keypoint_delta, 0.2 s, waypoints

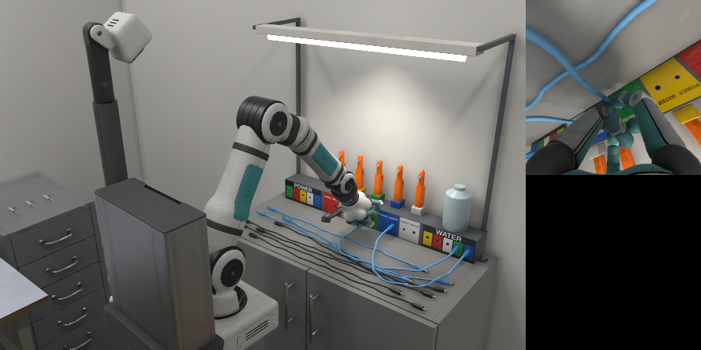R 304 834 1530, 40 81 44, 54 -59 60, 39, tips 0 28 100, 8 1 143, 16 22 108, -16 22 108, -9 1 143. Base. Camera 875, -1 39 92, 100 3 0

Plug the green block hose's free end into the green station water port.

R502499502503498504499503498t500500500i482501487m500500500l520501486 B500500500
